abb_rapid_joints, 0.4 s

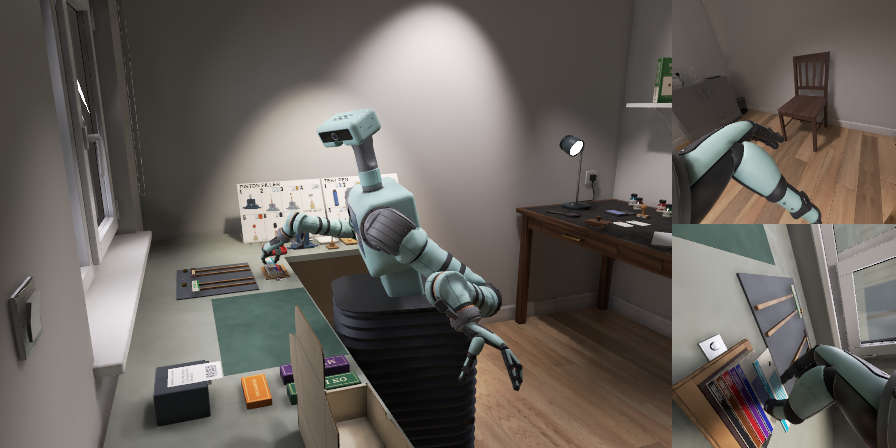R joints -3 55 9 135 54 -92 37, 411 -404 45, 9 -43 -90, 98 22 0, 14, tips 13 21 104, 12 58 105, 5 38 53. L joints -40 7 77 138 55 -118 147, -48 628 116, 23 52 -82, 91 -42 -2, 81, tips 13 10 103, 18 -89 104, 3 -90 105. Torso joints 170. Base. Camera 316 1463 649, -9 -97 -24, -100 9 -2
T_ROB_R: MoveAbsJ [-2.7,54.7,8.6,135.4,53.8,-92.5,37.0], vmax, fine, tool0;
T_ROB_R: g_MoveTo 14.5;
T_ROB_R: Set_thumb [12.8,20.9,104.1];
T_ROB_R: Set_index [12.1,58.3,105.0];
T_ROB_R: Set_middle [5.4,37.6,53.2];
T_ROB_L: MoveAbsJ [-40.4,7.0,76.6,138.0,54.9,-117.8,147.2], vmax, fine, tool0;
T_ROB_L: g_MoveTo 80.6;
T_ROB_L: Set_thumb [12.7,10.3,103.3];
T_ROB_L: Set_index [17.8,-89.0,104.3];
T_ROB_L: Set_middle [3.4,-89.5,105.2];
Set_torso [169.5];
Set_base [0.0,0.0,0.0];

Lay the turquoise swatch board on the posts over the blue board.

T_ROB_R: MoveAbsJ [-2.9,54.7,8.8,134.7,53.5,-91.4,36.1], vmax, fine, tool0;
T_ROB_R: g_MoveTo 0.0;
T_ROB_R: Set_thumb [13.9,33.4,101.1];
T_ROB_R: Set_index [14.0,45.8,102.0];
T_ROB_R: Set_middle [5.4,37.7,53.2];
T_ROB_L: Set_thumb [12.7,10.2,103.3];
T_ROB_L: Set_middle [3.4,-89.4,105.3];
